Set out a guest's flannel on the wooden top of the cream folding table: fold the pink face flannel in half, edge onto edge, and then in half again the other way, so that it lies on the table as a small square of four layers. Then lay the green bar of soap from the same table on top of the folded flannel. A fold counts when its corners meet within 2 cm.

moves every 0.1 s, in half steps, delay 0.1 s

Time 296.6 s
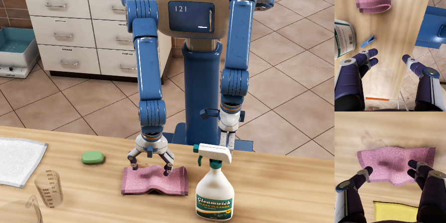C541 R476763493492599506599509491074t500453646i512544646m488545647e475672568 L532748498493600501510500599054t500536646i512465647m488464647e551637565

R489498534509522493500t500507500i500495500m500495500 L477506500
R485506532511528491500t500504500i500497500m500496500 L473508498499498506500
R483510534510532490500t500501500m500498500 L466510496499498508500
R485512535510536490500t500505499i500495500m500495500 L462510497500498510500
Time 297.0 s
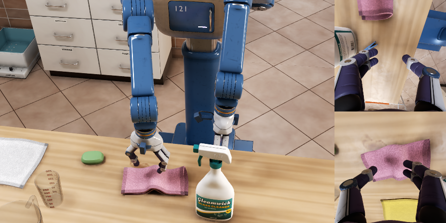C541 R474760492498600508597504474057t500462646i512536646m488537647e472670568 L527750497490600500509501600054t500536646i512465647m488464647e548640564

R484512538510538490500t500502500i500499500m500499500 L463510499502498509500
R484514538511536488500t500501500 L465508497501498507500
R486516537510536487500 L468510498501498507500
R486518537511538488500i500501500 L466510499499498508500
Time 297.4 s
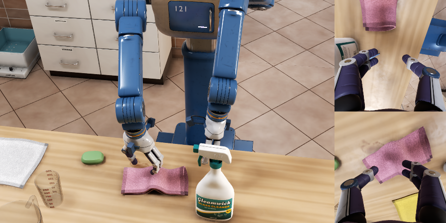C541 R472759491509599508587496450053t500464645i512534646m488535647e467670567 L520752496485599501507500600054t500536646i512465647m488464647e545643563

R486518537510538490500 L468510498499500508500
R488522540513536490500 L468510498499500508500
R490522539513534490500 L468508498500502510500
R491524540513534490500 L466510499499504508500
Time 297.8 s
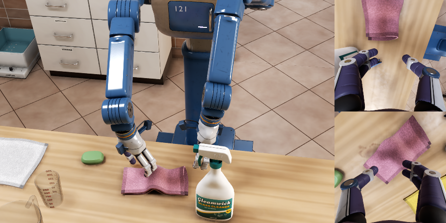C541 R469759490518598506570492429054t500464646i512534646m488535647e462670567 L513755494480598500507501600054t500536646i512465647m488464647e543647561

R491524540511532491500 L468512498499506508500
R492526542511532491500 L469512499498506507500
R494526541512530493500 L469512499496506508500
R493528539514530492500 L468512498497508510500
